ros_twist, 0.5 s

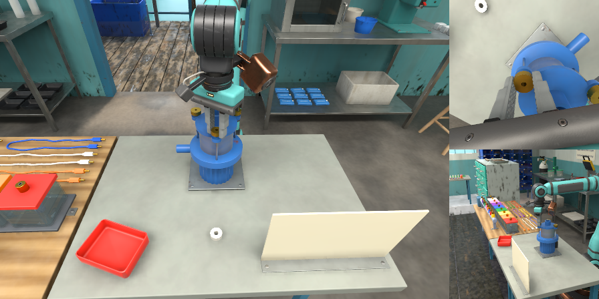R 451 -52 221, 0 0 -100, -57 -82 0, 24. Camera 927 -60 582, -75 4 -66, 4 100 2

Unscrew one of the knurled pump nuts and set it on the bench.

twist: {linear: {x: -0.001, y: 0.000, z: 0.000}, angular: {x: 0.00, y: 0.00, z: -1.62}}
gripper: {position: 0.035}
